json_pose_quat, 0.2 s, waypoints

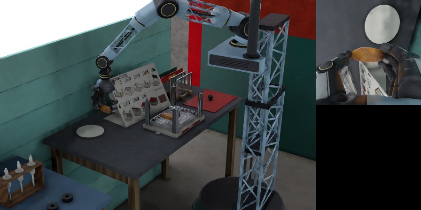R 673 496 151, 1 1 -100, 97 -23 1, 91, tips 0 -58 176, 30 43 178, 0 57 178, -30 43 178. Base. Camera -816 2552 1275, 45 -80 -40, -87 -49 0
{"arm": {"position": [0.673, 0.496, 0.151], "rotation": [0.001, -0.783, -0.622, -0.008], "gripper": 0.091, "thumb": [0.000, -0.058, 0.176], "index": [0.030, 0.043, 0.178], "middle": [0.000, 0.057, 0.178], "ring": [-0.030, 0.043, 0.178]}, "base": [0.000, 0.000, 0.000]}

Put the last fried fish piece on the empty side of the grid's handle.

{"arm": {"position": [0.631, 0.471, 0.187], "rotation": [0.001, -0.783, -0.622, -0.001], "gripper": 0.076, "thumb": [0.000, -0.048, 0.176], "index": [0.030, 0.042, 0.178], "middle": [0.000, 0.042, 0.178], "ring": [-0.030, 0.042, 0.178]}}
